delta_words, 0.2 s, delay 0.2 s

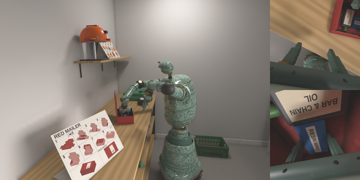R -121 649 1586, -3 94 34, -100 0 -9, 56. L 62 482 1365, -35 94 -3, -9 0 100, 67. Base. Camera 668, -1 23 97, 100 3 0

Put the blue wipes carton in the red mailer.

R left 1 tipaway 0 open 11 L left 1 B500500500
